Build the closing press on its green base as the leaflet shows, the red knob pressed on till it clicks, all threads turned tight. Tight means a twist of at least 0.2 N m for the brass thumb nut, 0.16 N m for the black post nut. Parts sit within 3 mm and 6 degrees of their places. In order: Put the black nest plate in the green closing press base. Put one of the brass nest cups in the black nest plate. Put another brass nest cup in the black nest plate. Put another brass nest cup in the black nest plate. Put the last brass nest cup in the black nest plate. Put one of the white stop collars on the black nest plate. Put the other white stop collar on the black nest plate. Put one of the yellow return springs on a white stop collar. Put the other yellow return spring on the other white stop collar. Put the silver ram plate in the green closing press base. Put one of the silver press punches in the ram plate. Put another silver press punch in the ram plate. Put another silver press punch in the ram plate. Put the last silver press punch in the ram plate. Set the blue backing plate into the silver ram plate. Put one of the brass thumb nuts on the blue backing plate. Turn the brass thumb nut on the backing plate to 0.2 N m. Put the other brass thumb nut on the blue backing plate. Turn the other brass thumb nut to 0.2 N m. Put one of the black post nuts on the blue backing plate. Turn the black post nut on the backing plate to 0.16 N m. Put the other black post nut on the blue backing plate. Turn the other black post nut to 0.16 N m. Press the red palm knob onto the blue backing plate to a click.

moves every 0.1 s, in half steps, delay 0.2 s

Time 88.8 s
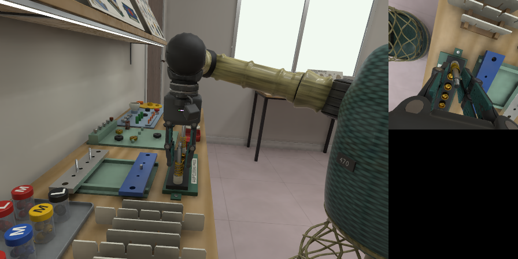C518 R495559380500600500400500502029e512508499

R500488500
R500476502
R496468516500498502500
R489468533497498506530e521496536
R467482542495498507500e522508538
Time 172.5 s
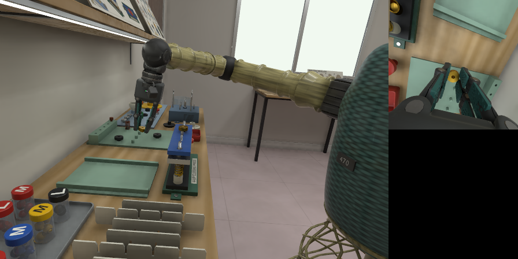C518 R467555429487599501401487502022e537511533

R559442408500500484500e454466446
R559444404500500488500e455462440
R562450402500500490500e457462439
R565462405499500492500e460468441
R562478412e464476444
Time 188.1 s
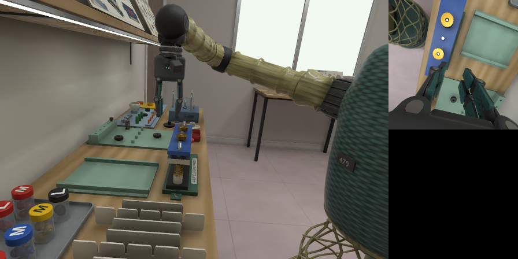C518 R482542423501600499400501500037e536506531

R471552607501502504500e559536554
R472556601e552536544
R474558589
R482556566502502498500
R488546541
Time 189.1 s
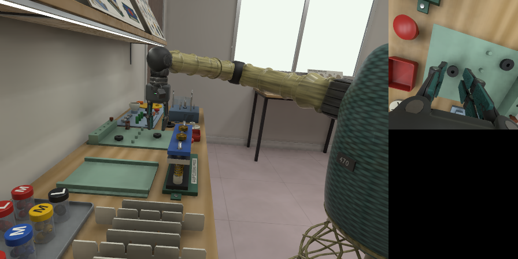C518 R470565461500600500400500502037e554517547

R500500500
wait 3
R502508498
R502518500
R500526502e502514502
R500528500e502516502
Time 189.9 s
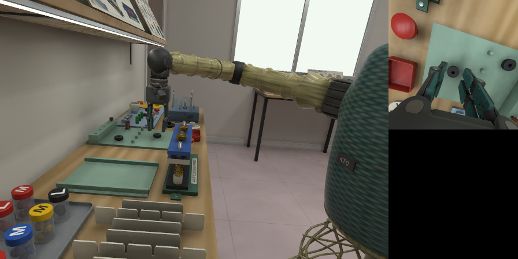C518 R470567461500600500400500502037e554518547

R500522500
R500512500
hold
hold
R500498498500498498485
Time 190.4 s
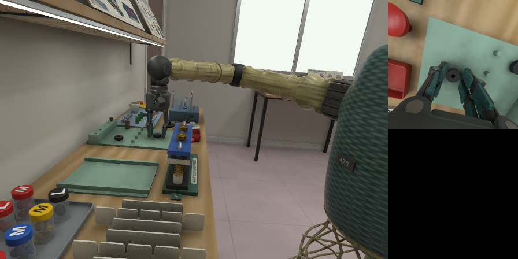C518 R470572461500600500400500503037e554520547

hold
R500500498500500500500
hold
hold
hold
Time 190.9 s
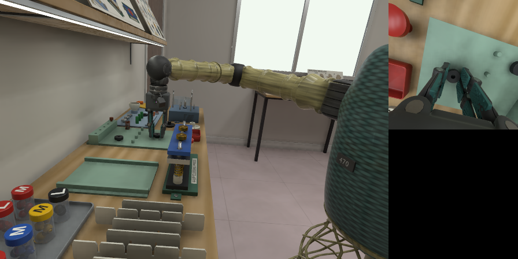C518 R470572461500600500400500502027e554520547

R500486500
R503470496
R513450482
R524434465e487482490
R537422443
R548422424
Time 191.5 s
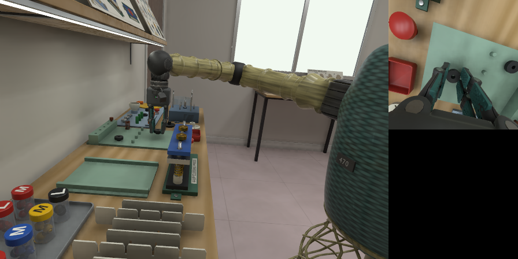C518 R473562458500600500400500502027e553517546

R556424412
R559430408498500498500e463464466
R559440408e459472463
R556454412e459470461
R546478424e463474462
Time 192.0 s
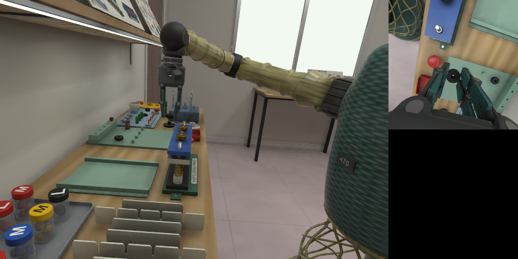C518 R486544437500600500400500502027e545507538

R533500442500500500500e472490473
R519512469
R508512487
hold
R500502498
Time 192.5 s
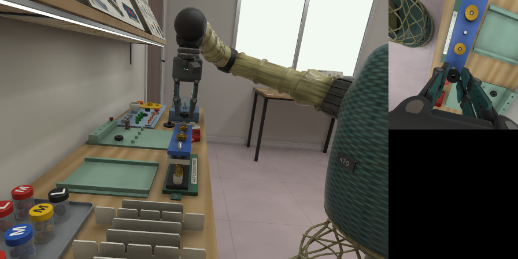C518 R496541422500600500400500502027e539504533

hold
hold
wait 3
R500502498
R500506498
R501510496
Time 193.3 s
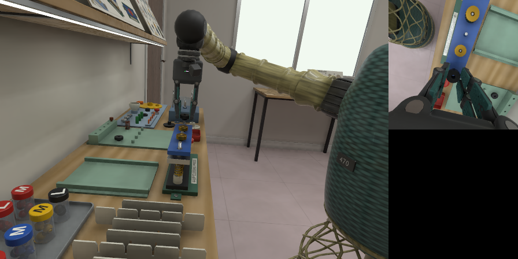C518 R496542422500600500400500502027e538504532

R498510498
R498510498
R500510498
hold
hold
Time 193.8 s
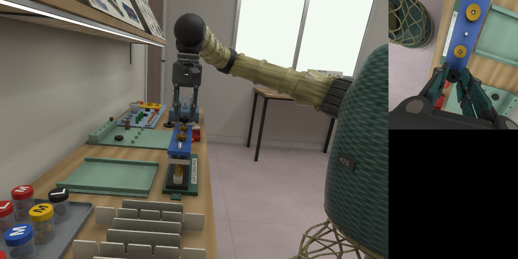C518 R496544421500600500400500502027e538505532

hold
R500498498500500500510
R500498498500500500504
hold
hold
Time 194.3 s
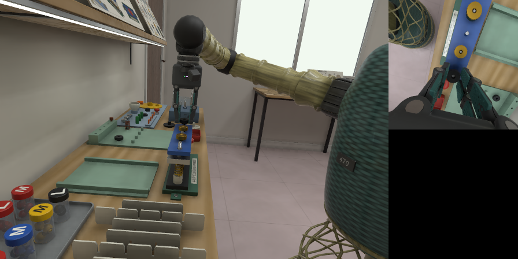C518 R496545421500600500400500502035e538505532

R500502500
R500506500
R500508500
R494506499
R489502494
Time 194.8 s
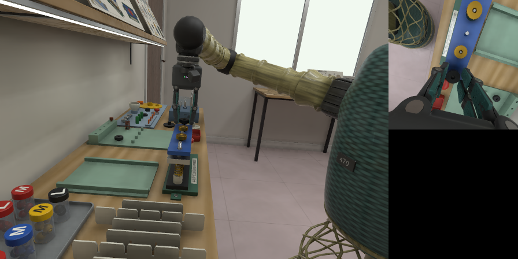C518 R496546422500600500400500502031e538505533

R491500476e481500481
R496500463e474498474
R507500471e484496483
R515500492e502496500
R515498521e519506519
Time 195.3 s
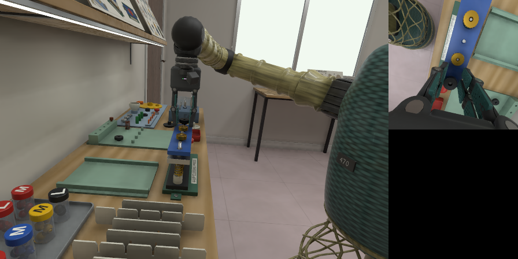C518 R496546416501600500400501502032e534505529

R512498540
R511498548
R507496546
R494496527
R485496506
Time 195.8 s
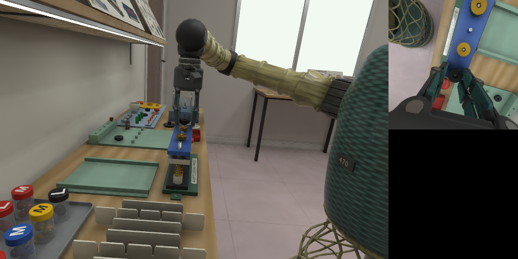C518 R496547426499600499400499502032e542507536

R487498478e477500480
R490498458e464500468
R491498450
R495498455
R506496473
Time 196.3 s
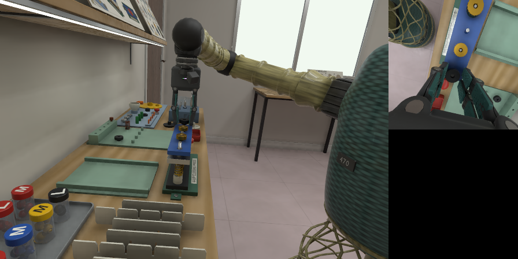C518 R495547419501600500400501502033e536506531

R515496492
R515498521500500502500
R512500540e530514531
R511498548
R507498544
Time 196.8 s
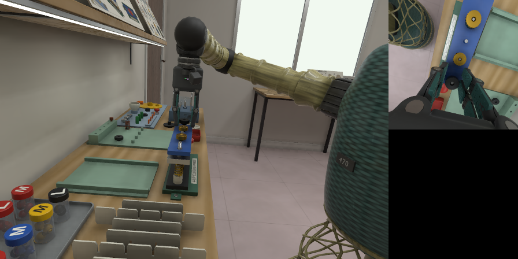C518 R496546422499600500400499502033e538506532

R496498526
R485498504
R485498479
R490498460
R491498450e465492466
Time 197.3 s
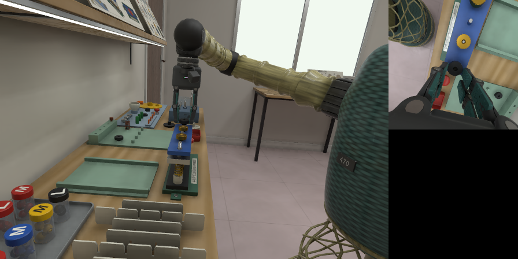C518 R495546424501600500400501501033e540506535

R495498453e466500469
R507498471
R515498492
R515498521
R512498540
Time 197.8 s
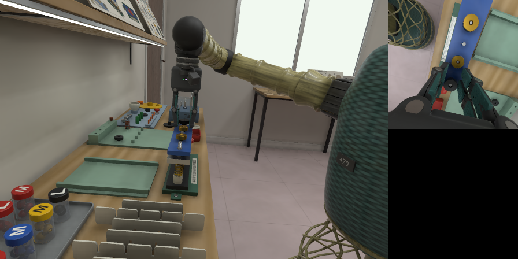C518 R496546417500600500400500502033e535505529

R511498548
R507498544e532512531
R496498528
R485498506
R485498477
